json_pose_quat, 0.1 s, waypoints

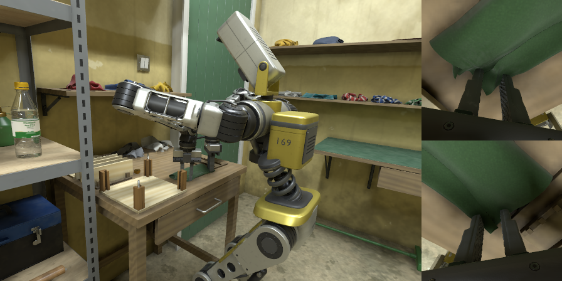R 306 -65 820, 0 0 -100, 77 -64 0, 23. L 311 94 814, 0 0 -100, -76 -65 0, 23. Base. Camera -298 791 1182, 57 -79 -22, -80 -59 6
{"right": {"position": [0.306, -0.065, 0.820], "rotation": [0.002, 0.905, 0.425, 0.000], "gripper": 0.023}, "left": {"position": [0.311, 0.094, 0.814], "rotation": [0.001, -0.907, 0.420, 0.002], "gripper": 0.023}, "base": [0.000, 0.000, 0.000]}

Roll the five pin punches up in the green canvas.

{"right": {"position": [0.306, -0.064, 0.818], "rotation": [0.002, 0.906, 0.424, 0.002]}, "left": {"position": [0.311, 0.094, 0.812], "rotation": [0.000, -0.908, 0.420, 0.003]}}
